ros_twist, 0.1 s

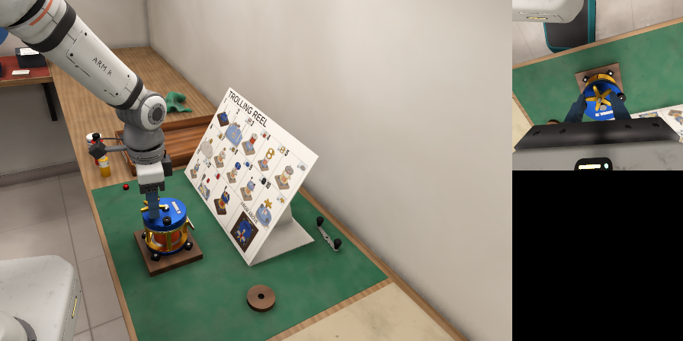R 324 262 946, 0 0 -100, -12 99 0, 45. Base. Camera 365 -365 1450, 23 80 -55, 97 -23 7

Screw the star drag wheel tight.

twist: {linear: {x: -0.005, y: -0.001, z: 0.000}, angular: {x: 0.00, y: 0.00, z: -2.01}}
gripper: {position: 0.035}
cmd_vel: {linear: {x: 0.000, y: 0.000}, angular: {z: 0.00}}
